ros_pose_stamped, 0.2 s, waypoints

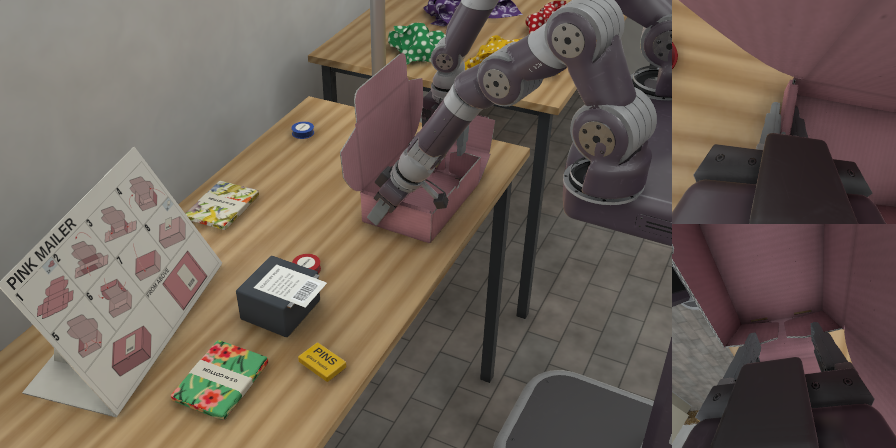R 487 -116 85, 1 0 -100, 100 1 1, 73. L 527 128 31, 51 3 -86, 0 -100 -3, 13. Base. Camera -181 1364 1076, 44 -67 -60, -85 -52 -5
right_pose: {position: {x: 0.4866, y: -0.1161, z: 0.0853}, orientation: {x: 0.704, y: 0.710, z: 0.005, w: 0.004}}
right_gripper: {position: 0.0735}
left_pose: {position: {x: 0.5273, y: 0.1278, z: 0.0308}, orientation: {x: -0.965, y: 0.002, z: -0.262, w: 0.014}}
left_gripper: {position: 0.0132}
base: {forward: 0.0000, left: 0.0000, turn_left: 0.000}

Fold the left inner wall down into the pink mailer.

right_pose: {position: {x: 0.4854, y: -0.1164, z: 0.0796}, orientation: {x: 0.704, y: 0.710, z: 0.004, w: 0.003}}
right_gripper: {position: 0.0737}
left_pose: {position: {x: 0.5281, y: 0.1302, z: 0.0261}, orientation: {x: -0.964, y: -0.003, z: -0.265, w: 0.030}}
left_gripper: {position: 0.0064}
base: {forward: -0.0001, left: 0.0002, turn_left: 0.000}
